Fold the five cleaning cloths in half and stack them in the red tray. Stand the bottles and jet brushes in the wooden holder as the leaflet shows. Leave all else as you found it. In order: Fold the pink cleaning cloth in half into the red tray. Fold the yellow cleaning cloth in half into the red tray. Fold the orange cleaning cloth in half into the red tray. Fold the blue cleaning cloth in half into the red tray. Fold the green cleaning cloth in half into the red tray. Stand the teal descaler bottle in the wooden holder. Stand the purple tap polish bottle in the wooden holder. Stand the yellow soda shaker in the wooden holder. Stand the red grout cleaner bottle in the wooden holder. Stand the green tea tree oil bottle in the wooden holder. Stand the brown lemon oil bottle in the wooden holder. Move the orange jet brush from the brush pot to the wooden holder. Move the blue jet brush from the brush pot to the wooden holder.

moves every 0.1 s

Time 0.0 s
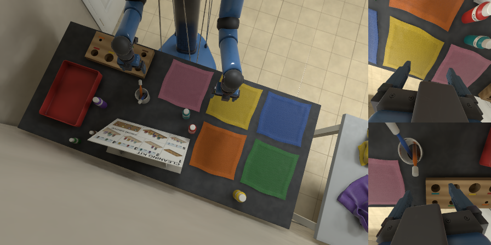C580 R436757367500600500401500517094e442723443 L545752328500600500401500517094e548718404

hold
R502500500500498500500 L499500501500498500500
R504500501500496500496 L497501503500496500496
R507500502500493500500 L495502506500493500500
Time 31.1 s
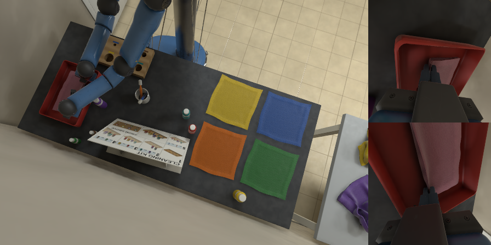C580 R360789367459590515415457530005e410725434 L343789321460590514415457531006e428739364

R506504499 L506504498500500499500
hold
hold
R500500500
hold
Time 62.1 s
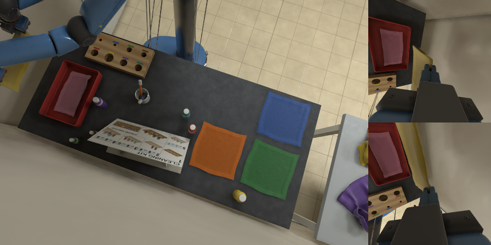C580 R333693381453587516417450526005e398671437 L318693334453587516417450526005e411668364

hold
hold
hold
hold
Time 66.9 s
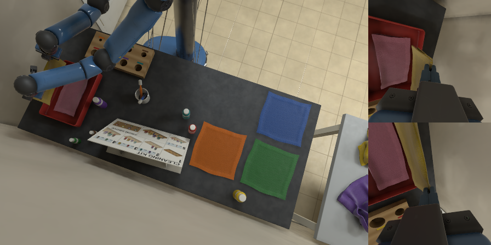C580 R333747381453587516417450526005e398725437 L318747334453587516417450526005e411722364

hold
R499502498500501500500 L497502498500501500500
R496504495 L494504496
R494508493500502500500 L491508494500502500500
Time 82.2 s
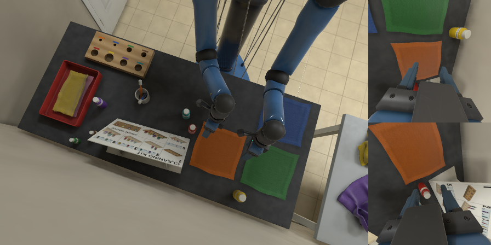C580 R525745286483594470454466418057e523730371 L568745261483594471453466418057e602728344

hold
hold
hold
hold
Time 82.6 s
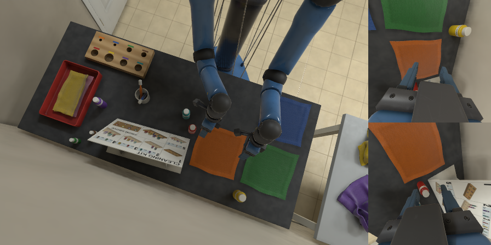C580 R522745286484594470453466418057e522730372 L566745261484594471453466419057e601728344

hold
hold
hold
hold
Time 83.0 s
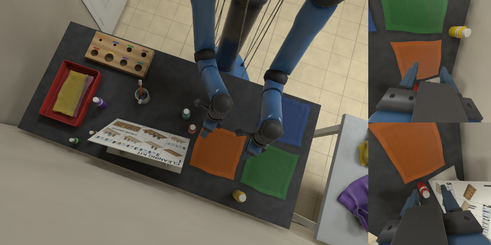C580 R523745286484594470453466418057e523730371 L566745261484594471453466419057e601728344

R499504497502499499500 L500504499502499499500
R500508494504497498500 L502508498504497498500
R499513490506496497500 L502513497506496497500
R497518487508495496500 L502518496508495496500
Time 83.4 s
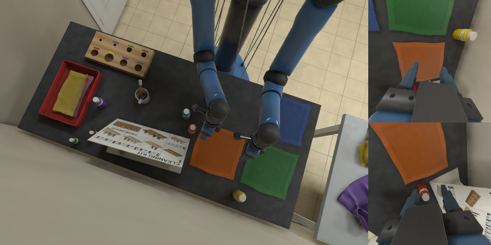C580 R523749283488597477456474414057e521729369 L567749260489597477456474414057e600727342

R496522485510494495500 L501523495510494495500
R496526484511493495500 L501526494511493495500
R496530485511493495500 L501530495511493496500
R498533486510494496500 L501533496511494496500
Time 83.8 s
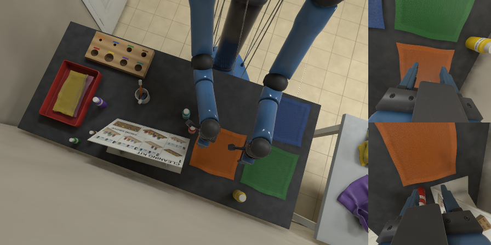C580 R521762276498600493464492407057e519722359 L567762258498600493464493407057e598722335

R498535492508497498500 L501535498508496497500
R499536497505499499500 L500536499504498499500
R500537500502499499500 L500537501
R500535501 L500535502501500500500
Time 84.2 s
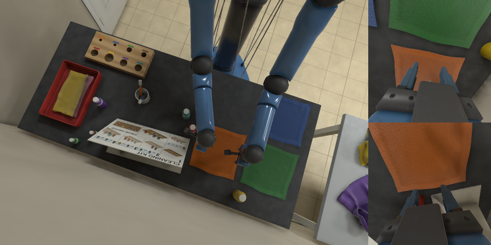C580 R520779274500600500466500406057e518717354 L567779257500600500466500406057e597719332

R499533501 L499533501
R499529500 L499528500
R500522500 L500522500
R500515500 L500515500
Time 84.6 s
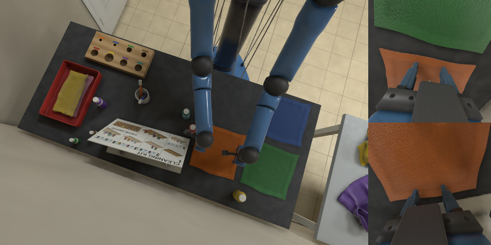C580 R520791274500600500466500406057e518716353 L567790257500600500466500406057e596717331

R500507500500500500500 L500507500
hold
hold
hold
L500500501
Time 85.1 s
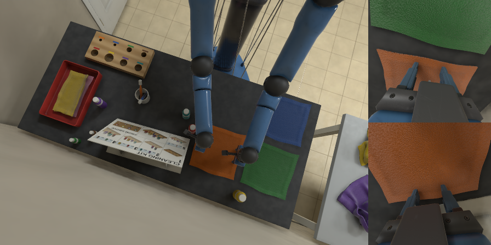C580 R520792274500600500466500406057e518715353 L567791257500600500466500406057e596717330

R500501500 L500501501
R500503501 L500502500
R500503501 L500503500
R500503500 L500503500
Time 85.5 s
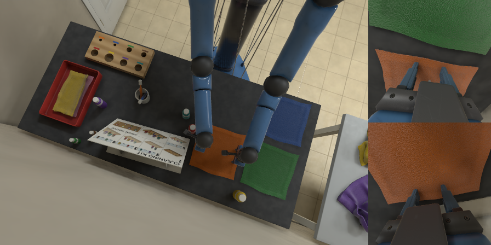C580 R520793275500600500466500406057e518715352 L567793257500600500466500406057e596716330

R500503500 L500503500
R500503500 L500502500
R500504500 L500502500
R500504500
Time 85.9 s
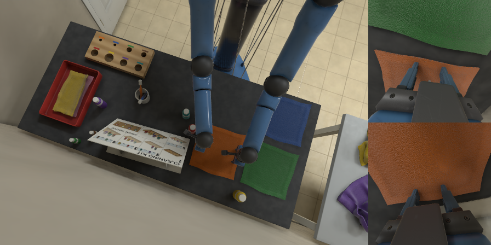C580 R520793275500600500466500406057e518715352 L567793257500600500466500406057e596716330

hold
R500504500500500500495 L500503500500500500495
hold
R500503500500500500495 L500503500500500500495
hold
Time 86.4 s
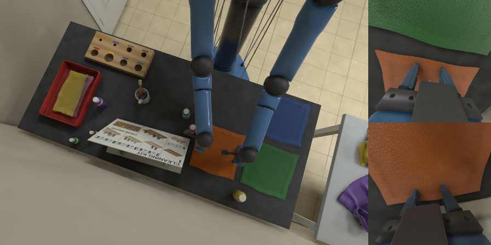C580 R520793275500600500466500406057e518715352 L567793258500600499466499406053e596716330

R500504500
hold
R500504500500500500491 L500503500500500500492
hold
L500503500501500500492
hold
